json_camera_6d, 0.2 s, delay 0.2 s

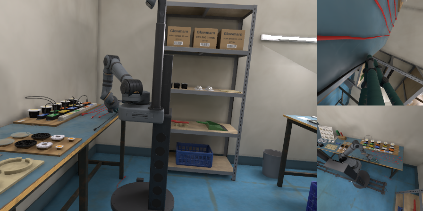R -330 42 1784, 9 37 93, -79 -54 29, 14. Base. Camera 1124, 6 -99 -16
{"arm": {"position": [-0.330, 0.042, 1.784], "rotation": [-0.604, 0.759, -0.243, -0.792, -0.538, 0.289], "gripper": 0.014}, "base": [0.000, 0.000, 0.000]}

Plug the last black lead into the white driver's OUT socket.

{"arm": {"position": [-0.345, 0.041, 1.785], "rotation": [-0.572, 0.770, -0.281, -0.820, -0.529, 0.218], "gripper": 0.000}, "base": [0.000, 0.000, 0.000]}
